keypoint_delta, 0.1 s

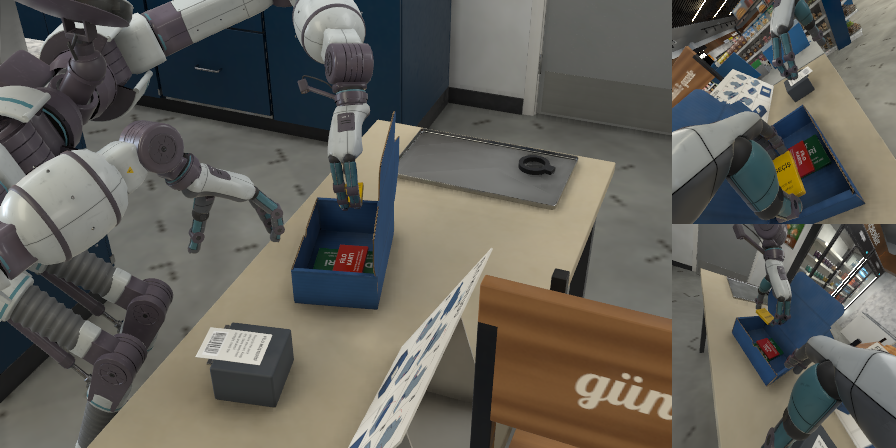R -224 900 1270, 0 100 0, 95 0 31, 119, tips 21 -14 152, 30 130 153, 6 130 155. L -15 944 1482, 10 99 -2, 7 2 100, 70, tips 22 -12 153, 30 -102 155, 6 -103 154. Base. Camera 1084, -3 57 82, 100 4 0

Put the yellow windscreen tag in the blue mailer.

R500500499500501501500500501t500500501i500500501m500500500 L491503447504500481496500511t501487499i500507499m500505499 B500500500
